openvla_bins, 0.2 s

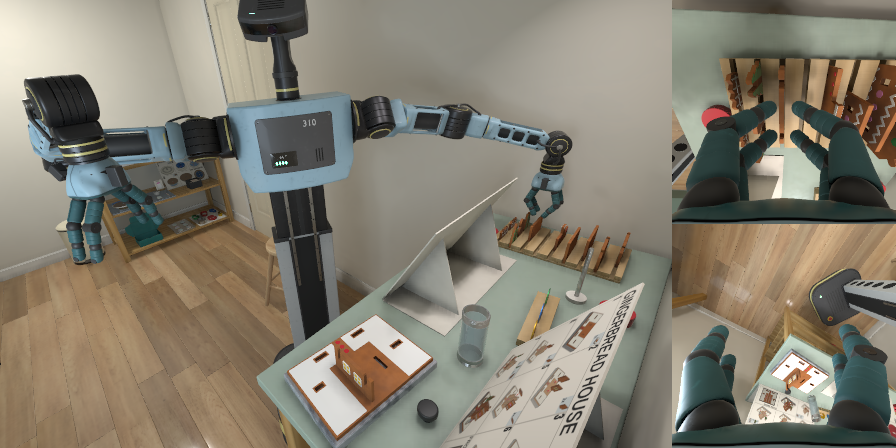R -376 17 568, 8 89 45, 27 -46 85, 112, tips 19 -66 131, 19 66 131, -19 66 131, -19 -66 131. L 673 -43 1062, 7 89 46, 70 28 -65, 15, tips 19 15 131, 19 -15 131, -19 -15 131, -19 15 131. Base. Camera 606, -8 -89 -45

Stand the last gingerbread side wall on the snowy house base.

128 128 128 128 128 128 255 128 128 128 128 128 128 128 128 128 128 128 128 128 128 128 128 128 128 33 128 128 128 128 128 128 128 128 128 128 128 128 128 128 128
